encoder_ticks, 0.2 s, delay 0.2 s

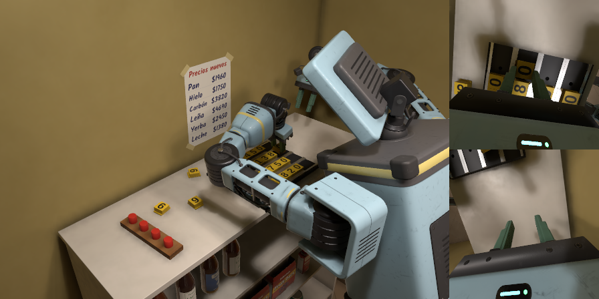R joints 128 34 -95 57 -62 94 -72, 614 -253 114, -5 34 -94, 99 13 0, 44. L joints 112 15 -78 90 -94 80 -9, 524 -38 51, 17 -33 -93, -98 -13 -13, 33. Torso joints 443. Base. Camera -335 820 766, 70 -50 -52, -59 -81 -1
3501,2438,964,2701,1343,3116,1232,44,3324,2224,1155,3073,973,2963,1941,33,443,0,0,2048

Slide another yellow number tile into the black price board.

3501,2439,964,2701,1343,3116,1232,44,3310,2231,1148,3086,957,2948,1945,24,443,0,0,2048
